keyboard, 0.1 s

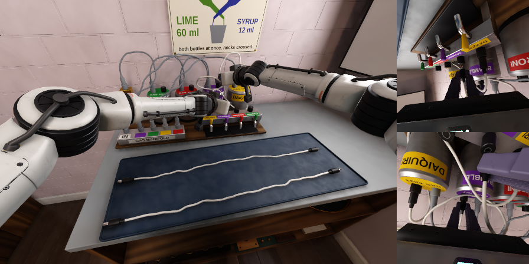R 103 263 697, -32 41 86, -94 0 -35, 16. L 113 326 588, 44 41 80, -87 0 48, 16. Base. Camera 470, 0 65 76, 100 0 0

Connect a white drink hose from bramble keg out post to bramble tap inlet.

R> x16 L> f3 x16
